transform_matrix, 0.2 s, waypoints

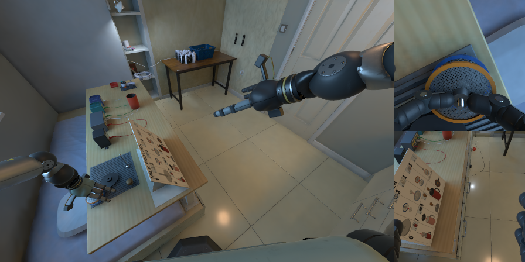R 480 -168 498, 64 44 -63, 57 -82 0, 126, tips 0 -75 145, 23 74 147, 0 74 147, -23 74 147. L 421 481 39, 1 0 -100, 11 99 0, 12, tips 0 17 128, 23 -78 145, 0 -13 130, -23 -89 140. Base. Camera 134 -8 739, 70 -7 -71, -10 -99 0
right matrix: 0.515 0.568 0.642 0.480 0.358 -0.823 0.441 -0.168 0.779 0.003 -0.627 0.498; gripper: 0.126; thumb: 0.000 -0.075 0.145; index: 0.023 0.074 0.147; middle: 0.000 0.074 0.147; ring: -0.023 0.074 0.147
left matrix: -0.994 0.109 0.006 0.421 0.109 0.994 0.000 0.481 -0.006 0.001 -1.000 0.039; gripper: 0.012; thumb: 0.000 0.017 0.128; index: 0.023 -0.078 0.145; middle: 0.000 -0.013 0.130; ring: -0.023 -0.089 0.140
base: 0.000 0.000 0.000

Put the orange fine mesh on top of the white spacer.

right matrix: 0.515 0.568 0.642 0.479 0.358 -0.823 0.441 -0.168 0.779 0.003 -0.627 0.499
left matrix: -0.994 0.113 0.006 0.421 0.113 0.994 0.004 0.480 -0.005 0.005 -1.000 0.039; gripper: 0.010; index: 0.023 -0.077 0.145
